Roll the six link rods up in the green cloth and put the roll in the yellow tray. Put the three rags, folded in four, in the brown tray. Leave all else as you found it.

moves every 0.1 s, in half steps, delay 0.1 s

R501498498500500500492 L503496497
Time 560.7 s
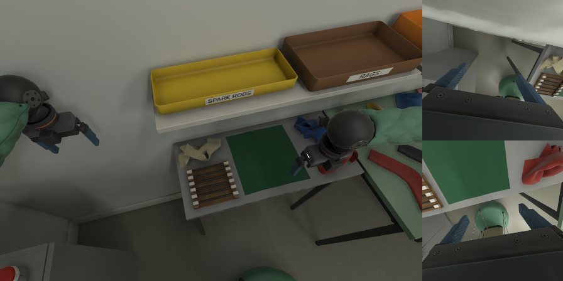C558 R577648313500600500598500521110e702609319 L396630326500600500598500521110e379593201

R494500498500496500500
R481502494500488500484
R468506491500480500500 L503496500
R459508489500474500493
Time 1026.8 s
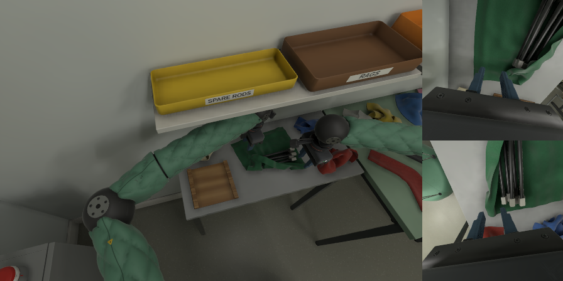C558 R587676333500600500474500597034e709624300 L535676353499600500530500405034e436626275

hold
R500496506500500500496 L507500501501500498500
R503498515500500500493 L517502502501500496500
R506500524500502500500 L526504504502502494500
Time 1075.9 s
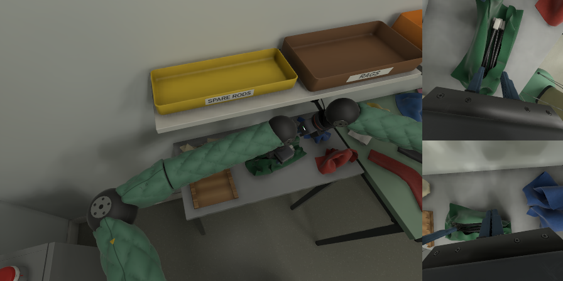C558 R580669362466590527586518549002e713635296 L559672336518598510549500413037e436629275

L514506493499500502503
L521508491497500503500
L523510491
L522510493500500503500
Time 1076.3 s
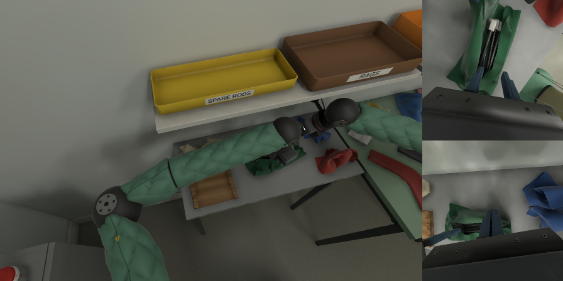C558 R580669362466590527586518549002e713635296 L563675335516598509549500413040e440629278

L514512493500500503500
L507514495
L504516498e509512505
L501518498e507512504
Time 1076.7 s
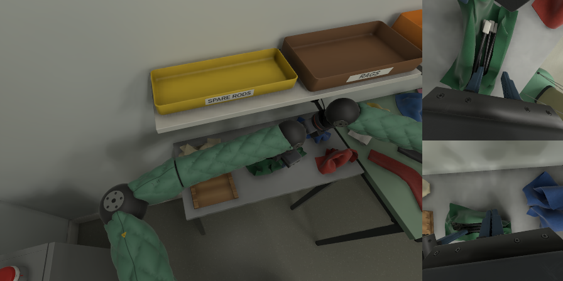C558 R580669362466590527586518549002e713635296 L565678334514599509549501413040e442630279

L501516498e507514504
L500514497e507512504
L498508499500500500494e507512504
L497502500
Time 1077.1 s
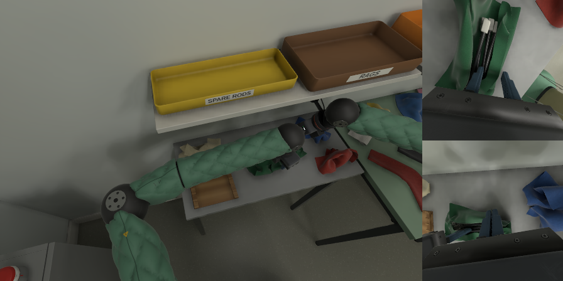C558 R580669362466590527586518549002e713635296 L565682335514599509549500413034e442631279

L497498500500500500494
L497498500
L497498500500500500492
L499498502
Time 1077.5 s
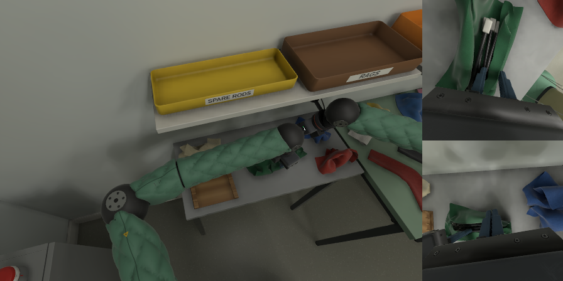C558 R580669362466590527586518549002e713635296 L565682335514599509549500413020e442632279

L499498502500500500494
L497498500
L496498502501500498495
hold
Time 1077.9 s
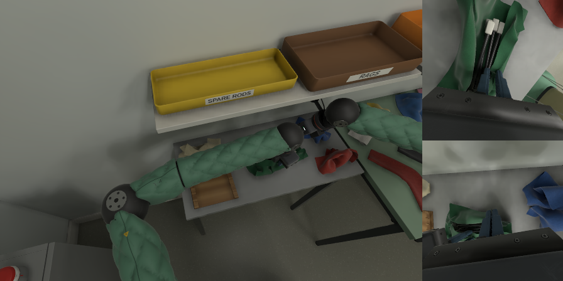C558 R580669362466590527586518549002e713635296 L565682336515599509549501413008e442632279

L497498500500500500497
L497498500
L499498502500500500504
hold
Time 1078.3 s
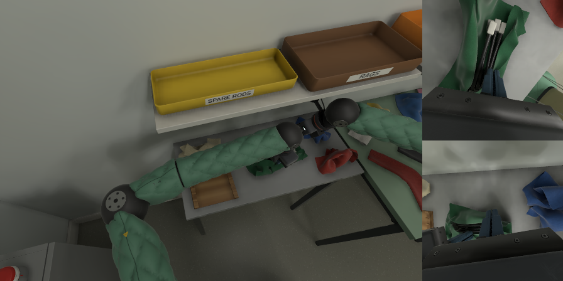C558 R580669362466590527586518549002e713635296 L565682336514599509549500413003e442632279

L498496499500500500495
hold
hold
L498498499
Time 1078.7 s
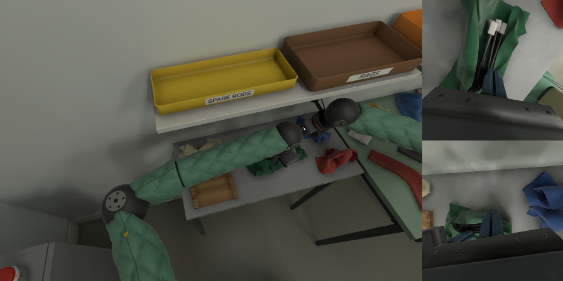C558 R580669362466590527586518549002e713635296 L564682337514599509549500413002e442632279

hold
hold
hold
hold
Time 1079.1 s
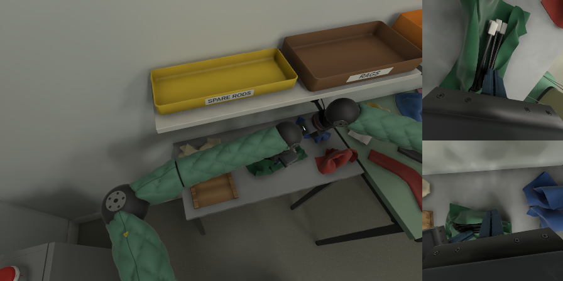C558 R580669362466590527586518549002e713635296 L564682337514599509549500413002e442632279

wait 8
L498492499502500494500
L500484497505500491500
L498480496508500488500
L500478497508500488500
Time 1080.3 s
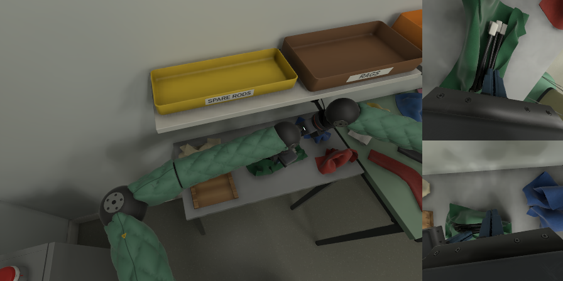C558 R580669362466590527586518549002e713635296 L564681337518598510549500413002e441633278

L498478499507500485500
L498478499507500485500
L498480499507500485500
L497480500507500485500
